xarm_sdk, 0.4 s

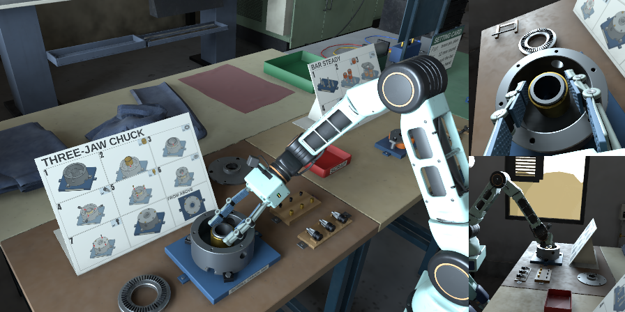R 531 105 97, 27 78 -56, 94 -34 -1, 59. Camera 68 691 805, 50 -67 -55, -79 -61 3
arm.set_servo_cartesian([531.3, 105.1, 96.6, -179.4, -55.8, 69.9])
arm.set_gripper_position(362)

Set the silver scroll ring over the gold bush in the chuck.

arm.set_servo_cartesian([531.3, 105.1, 94.6, -179.5, -55.6, 70.0])
arm.set_gripper_position(454)
